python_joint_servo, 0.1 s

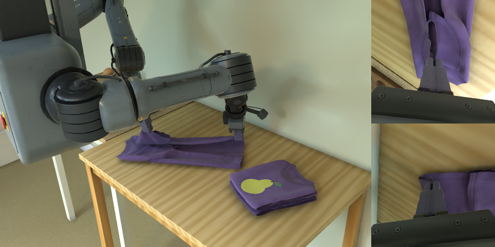R joints 92 12 -115 73 -47 0 17, 620 -13 52, 28 23 -93, -63 -69 -36, 3. L joints 111 20 -122 136 -73 -14 -39, 351 152 103, 25 15 -95, -82 -49 -30, 3. Torso joints 521. Base. Camera -162 -980 777, 45 76 -47, 85 -53 -5
right.servo_j([1.613, 0.206, -2.013, 1.280, -0.828, 0.008, 0.302])
right.gripper.move(0.003)
left.servo_j([1.934, 0.357, -2.130, 2.366, -1.269, -0.237, -0.675])
left.gripper.move(0.003)
torso.move(0.521)
base.move(0.000, 0.000, 0.000)

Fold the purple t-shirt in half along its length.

right.servo_j([1.600, 0.254, -2.012, 1.339, -0.780, -0.037, 0.299])
right.gripper.move(0.004)
left.servo_j([1.921, 0.232, -2.187, 2.369, -1.258, -0.310, -0.569])
left.gripper.move(0.004)
